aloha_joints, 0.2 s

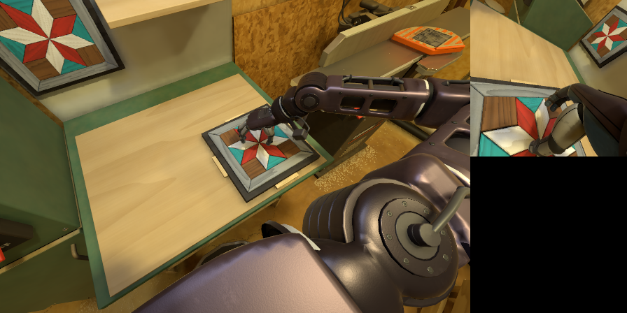R joints 101 94 -116 131 86 -43 -12, 355 -262 86, 1 0 -100, 70 72 0, 57, tips 13 4 105, 20 74 106, 6 74 106, -8 33 52, -18 33 49. Torso joints 558. Base. Head -32 58. Camera 108 -39 525, 45 -28 -85, -53 -85 0
[1.769, 1.641, -2.027, 2.278, 1.508, -0.744, -0.207, 0.71, 0.013, 0.004, 0.105, 0.020, 0.074, 0.106, 0.006, 0.074, 0.106, -0.008, 0.033, 0.052, -0.018, 0.033, 0.049, 0.558, 0.000, 0.000, 0.000, -0.557, 1.013]

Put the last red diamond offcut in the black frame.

[1.811, 1.706, -1.930, 2.129, 1.763, -0.893, -0.479, 0.71, 0.013, 0.004, 0.105, 0.020, 0.075, 0.106, 0.006, 0.075, 0.105, -0.008, 0.033, 0.054, -0.017, 0.033, 0.049, 0.558, 0.000, 0.000, 0.000, -0.557, 1.013]
